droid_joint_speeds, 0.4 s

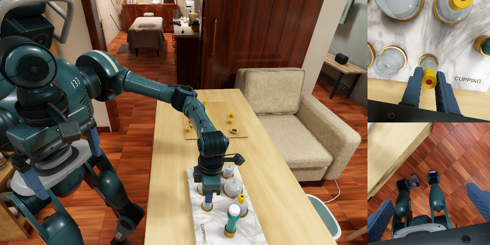R joints 124 42 -88 114 -57 101 -104, 341 -142 331, 0 0 -100, 0 -100 0, 110. L joints 74 22 -73 77 72 -97 80, 538 110 80, 2 1 -100, 48 -88 0, 20. Torso joints 419. Base. Camera 667 -290 637, -39 72 -57, 88 48 0

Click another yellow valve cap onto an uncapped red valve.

[0.00, 0.00, 0.00, 0.00, 0.00, 0.00, 0.00, 0.00, 0.00, 0.00, 0.00, 0.00, 0.00, 0.00, 0.00, 0.71, 0.000, 0.000, 0.000, 0.000]
